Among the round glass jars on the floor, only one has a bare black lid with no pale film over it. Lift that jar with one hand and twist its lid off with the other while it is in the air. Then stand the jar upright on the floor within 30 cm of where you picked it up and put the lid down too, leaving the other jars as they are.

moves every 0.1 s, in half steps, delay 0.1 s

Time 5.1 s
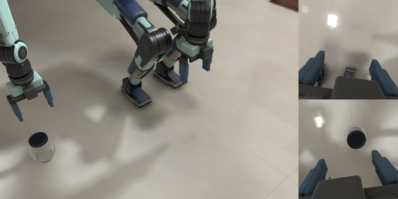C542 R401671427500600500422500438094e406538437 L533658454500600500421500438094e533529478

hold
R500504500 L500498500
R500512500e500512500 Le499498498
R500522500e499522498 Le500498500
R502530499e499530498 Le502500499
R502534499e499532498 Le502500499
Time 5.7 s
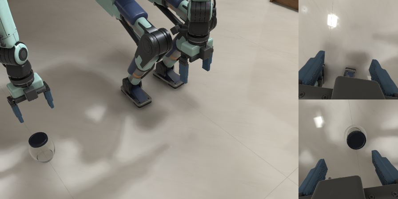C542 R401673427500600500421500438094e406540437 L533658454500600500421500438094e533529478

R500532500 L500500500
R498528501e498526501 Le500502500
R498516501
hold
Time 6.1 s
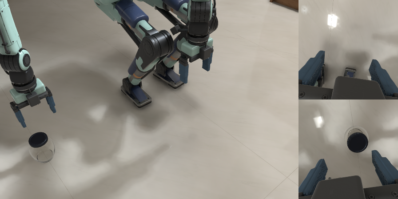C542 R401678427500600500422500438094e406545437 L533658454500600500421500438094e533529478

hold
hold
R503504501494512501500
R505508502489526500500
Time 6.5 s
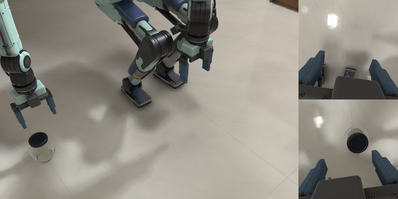C542 R401679427500600500421500438094e406546437 L533658454500600500421500438094e533529478

R507514506483540501500
R509516505477550501500
R509518505475556502500
R509518505473560503500
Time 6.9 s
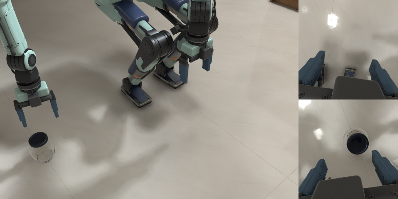C542 R402681428498599489409494459094e406548437 L533658454500600500421500438094e533529478

R507516506473560503500
R508516508473560503500
R508516508473560503500
R508518508473560503500
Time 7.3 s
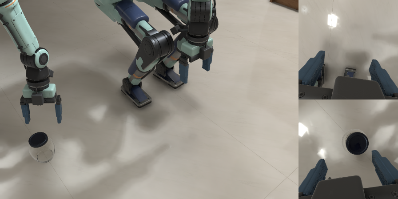C542 R403684428490597476401489495094e406552438 L533658454500600500421500438094e533529478

R508518508473560503500
R507518510472560501500
R505516511472560501500
R505516511473560503500
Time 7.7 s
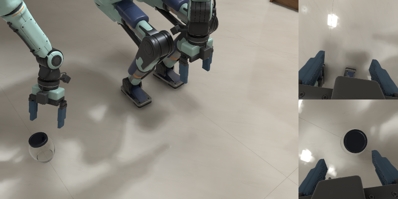C542 R405687430478592466406490532094e405559440 L533658454500600500421500438094e533529478

R507516510473560503500e491554525
R505516511473558503500
R505514511477550501500
R505510507483538501500
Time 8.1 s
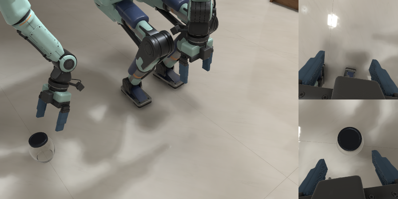C542 R405690432464585462423496564094e403568444 L533658454500600500421500438094e533529478

R502506506490522502500
hold
R500500500498502501500
hold
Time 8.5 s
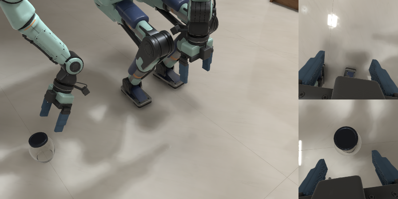C542 R406691433458583462432500574094e404573446 L533658454500600500421500438094e533529478

hold
hold
R493522494490500511500
R486544487479500522500
R482564484470500531500
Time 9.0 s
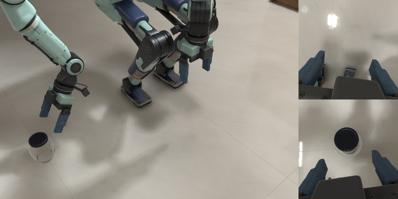C542 R405693432456580460432500574094e404574446 L533658454500600500421500438094e533529478

R478570479466500537500
R474572476468500536500
R470570471469500533500
R468558470474500526500
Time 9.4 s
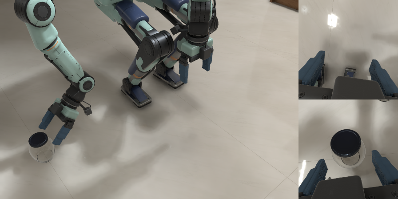C542 R401705428442561447433500574094e415594453 L533658454500600500421500438094e533529478

R468546470482500519500
R470532471490500511500
R474522476494500507500
R483514486
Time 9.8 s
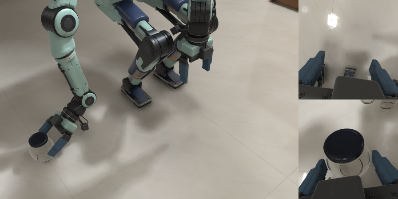C542 R396713423436549441433501574094e427609464 L533658454500600500421500438094e533529478

R490510491e528512505
R495504493e523508492
Re518504490
R498498496500500500460
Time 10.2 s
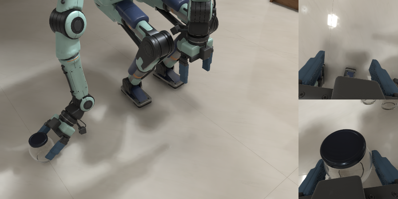C542 R394714421435547440432500574094e432612466 L533658454500600500421500438094e533529478

R500500500500500500460
R500500500500500500460
R500500500500500500490
R500500500500500500490
R500500500500500500490
hold
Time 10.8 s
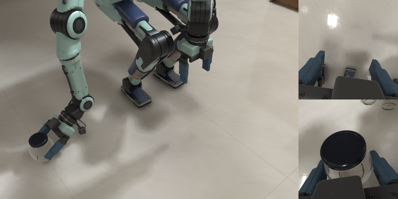C542 R394714421435547440432501574087e433612466 L533658454500600500421500438094e533529478

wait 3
R511478500500492500500 L492498491500504500490
R523452497500482500500 L484494483500510500500
R534420494500472500500 L476490474500516500500
R543400494499466503500 L472488471500520500500
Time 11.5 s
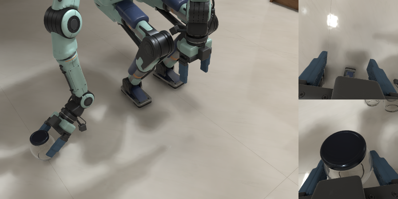C542 R396710421439548437428500569087e430608461 L531658452500600500419500441084e533529478

R560390494499458503500 L468488466500522500500
R586388493498448501500 L464488463500522500500
R612398493498440501500 L463486459500524500500
R635416494498436501500e534450446 L462484458500524500500
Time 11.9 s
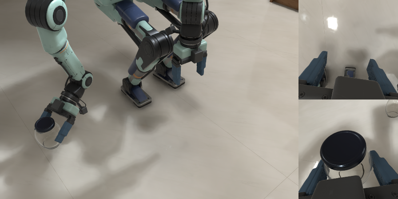C542 R408692420457548423413500549087e425594447 L526656447500600500413500452084e530529478

R650438494498436501500 L460484458500526500500
R660456497498436501500 L460486458500526500500
R665466499499436498500 L463486459500526500500
R666472500499436498500 L462486458500526500500
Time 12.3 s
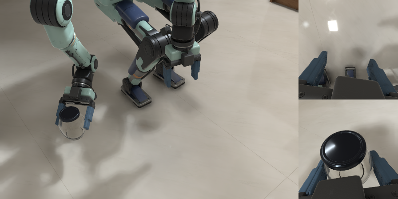C542 R433682419488548413401500513087e432587438 L519653439500600500406500466084e527530477

R664474501500436500500 L463486459500524500500
R665474503500436500500 L460486458500524500500
R665474505500436500500 L461486460500524500500
R664474508500436500500 L460484458498526501500
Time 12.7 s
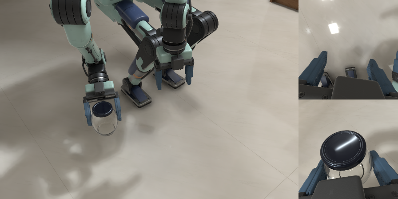C542 R461677420522548415403500475087e447584434 L513651432500600501402500480084e524532477

R664476508499436498500 L461486460500526500500
R662476511500436500500 L462484458500526500500
R651476511500440500500 L464486461500524500500
R628478510500448500500 L471488467500520500500
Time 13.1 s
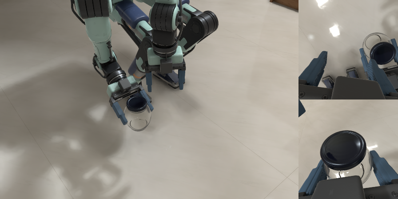C542 R489673421552548429419500441087e463578431 L506648425500600501400500495084e521536476

R593484508500464500500 L477492477500514500500
R552492504500480500500
hold
hold
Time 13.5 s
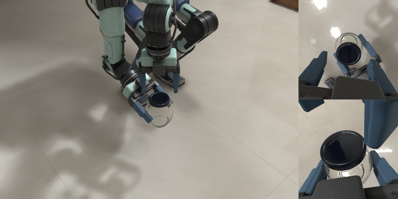C542 R504671422565548441433500426087e472573431 L502647421500600501400500503084e518539476

hold
L500524500499502503491
L503548501
L503560501
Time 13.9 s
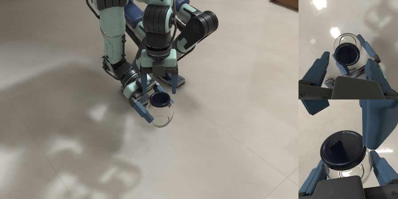C542 R504671422565548442433500426087e473573431 L502649421500600500400500503075e518540476

L500552500
L500536500
L500524500
L500512500
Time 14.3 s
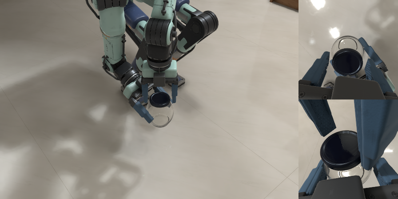C542 R504671422565548442433500426087e473573431 L503657422499600500400499504075e518549476

L500506500500500500460
L500502500500500500460
L500500500500500500460
L500500500500500500490
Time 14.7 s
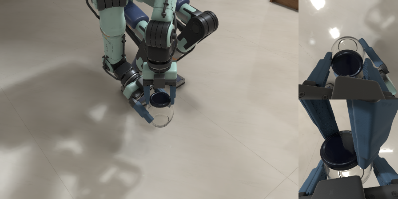C542 R504671422565548442433500426087e473573431 L503658422499600500400499504064e518550476

L500500500500496500490
L500500500500482500490
L502500499500464500500
L504498500500440500500
L504498500500416500500
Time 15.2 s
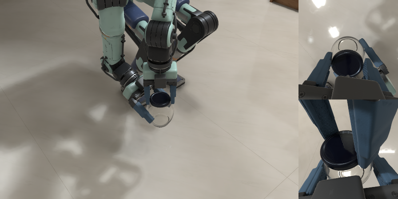C542 R504671423568548444436501423087e473572431 L503658422499600500400499495064e518550476

L504498500500400500500
L505498502500394500500
L503498503500392500500
R500498500499504498500 L504498505500396500500
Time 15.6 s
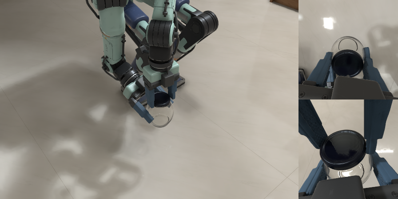C542 R504671422566548442434500425087e473573431 L504658422499600500418499443064e516549476

L504498505501398502500
L504498505501400502500
L502498506501402502500
L500498504500406500500
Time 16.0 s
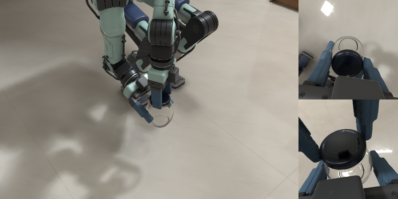C542 R504671422565548441433500426087e473573431 L504657423499600500464500407064e513547476

L500500504500420500500
L499500503500436500500
L501500502500462500500
L500498500500482500500
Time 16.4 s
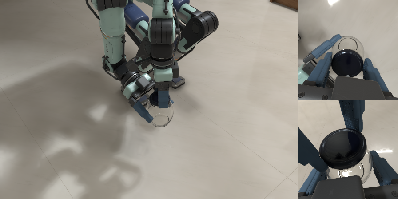C542 R504671422565548441433500426087e473573431 L504657424499600500509500400064e510546477

L500492500
L500486500
R498500501500498500500 L500486500
hold
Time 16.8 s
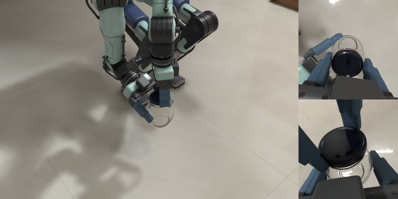C542 R504671422565547441433501426087e473573431 L504656424499600500514500401064e510545477

hold
hold
R500504500 L500480500
R496510500500502500500 L505464502
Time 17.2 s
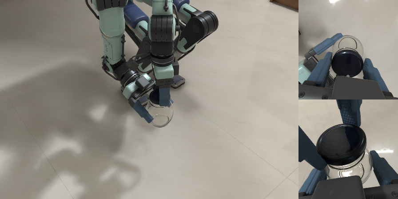C542 R504671422566548442433501425087e472573431 L504655424499600500514500401064e510543477

R468514496500514500500 L532460508
R432514494500528500500 L567474519
R395514493500542500500 L602494534
R372516492500550500500 L622512545
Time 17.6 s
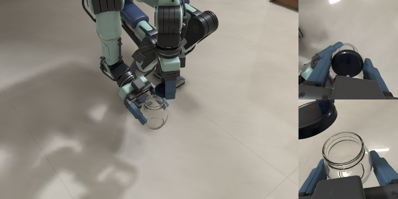C542 R497673422560548436426501432087e470575431 L511649425499600500514500401064e513537477

R360518493500556500500 L626536555
R356518495500558500500 L621556559
R353518493498558501500 L616568561
R354518495498558501500 L614572562
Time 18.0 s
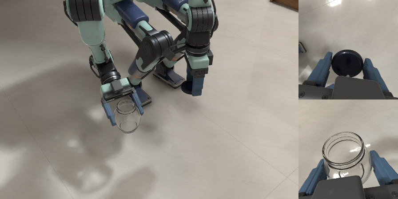C542 R474676420536548420409501459087e457581432 L532656434499600500514500401064e526535477

R354516495498558501500 L613574565
R355516497500558500500 L610576568
R353516498500556500500 L606576574
R353518498500556500500 L599576579501500497500
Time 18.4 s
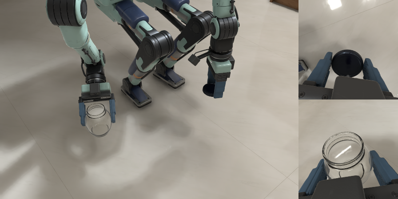C542 R449679420506547412400500493087e444585435 L551669445499600500514500401064e541542478

R351518499500558500500 L592578587
R355520502500558500500 L584578594
R356526503500558500500 L577576602
R363538505500558500500 L570576607
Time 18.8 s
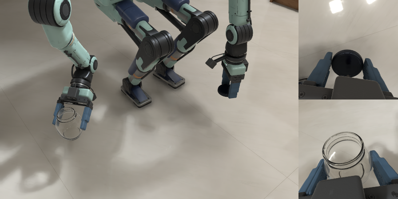C542 R424683419477547415404500526087e431587438 L567682460500600501514501401064e554552483

R372558505500558500500 L565576609
R388580507500554500500 L565578609
R411600506500550500500 L557584608
R435610506500542500500 L551594602
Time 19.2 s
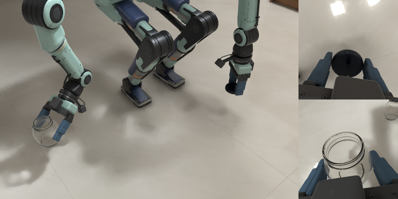C542 R402693420450547427418500557087e424591445 L578695479500600501514501401064e566562493

R459600507500532500500 L535608592
R475578507502522499500 L520616576
R488554503501514497500 L507604556
R494538501502508499500 L498582536
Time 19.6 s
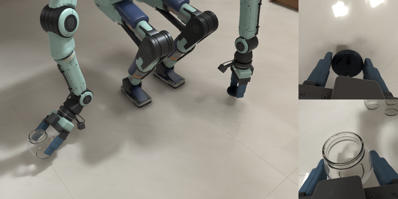C542 R394710421437547438430500571087e428606458 L584713494500600501513501401064e572580506

R498524501500506500500 L495556519
R498514501 L494540511
L496526506
L497516503
